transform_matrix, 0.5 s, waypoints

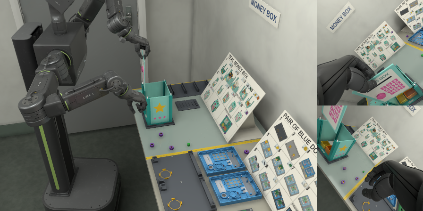R 432 -330 258, 0 0 -100, 88 48 0, 15, tips 13 25 104, 20 53 106, 5 53 105, -9 34 56, -18 33 50. L 438 -40 359, 6 1 -100, -96 -26 -7, 0, tips 12 -33 104, 20 -43 105, 5 -45 105, -8 -36 47, -18 -35 42. Base. Camera 594 -1472 1092, -5 82 -58, 100 5 -2
right matrix: -0.482 0.876 -0.001 0.432 0.876 0.482 -0.003 -0.330 -0.002 -0.002 -1.000 0.258; gripper: 0.015; thumb: 0.013 0.025 0.104; index: 0.020 0.053 0.106; middle: 0.005 0.053 0.105; ring: -0.009 0.034 0.056; little: -0.018 0.033 0.050
left matrix: 0.259 -0.964 0.065 0.438 -0.966 -0.259 0.014 -0.040 0.004 -0.066 -0.998 0.359; gripper: 0.000; thumb: 0.012 -0.033 0.104; index: 0.020 -0.043 0.105; middle: 0.005 -0.045 0.105; ring: -0.008 -0.036 0.047; little: -0.018 -0.035 0.042
base: 0.000 0.000 0.000

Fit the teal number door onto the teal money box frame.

right matrix: -0.482 0.876 -0.002 0.433 0.876 0.482 -0.003 -0.329 -0.002 -0.003 -1.000 0.257; gripper: 0.016
left matrix: 0.259 -0.964 0.064 0.439 -0.966 -0.258 0.014 -0.043 0.003 -0.066 -0.998 0.341; thumb: 0.014 -0.044 0.099; index: 0.018 -0.037 0.103; middle: 0.005 -0.041 0.103; ring: -0.008 -0.035 0.048
